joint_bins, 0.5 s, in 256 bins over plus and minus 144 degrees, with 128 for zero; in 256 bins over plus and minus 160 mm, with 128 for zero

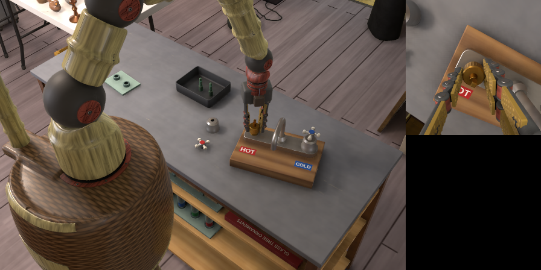R joints 17 37 41 78 1 23 122, 580 -162 99, 0 0 -100, 65 -76 0, 34. Torso joints 431. Base. Camera -399 -636 1178, 57 40 -72, 54 -84 -4

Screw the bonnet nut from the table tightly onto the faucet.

128 128 128 128 129 129 129 47 128 128 128 128
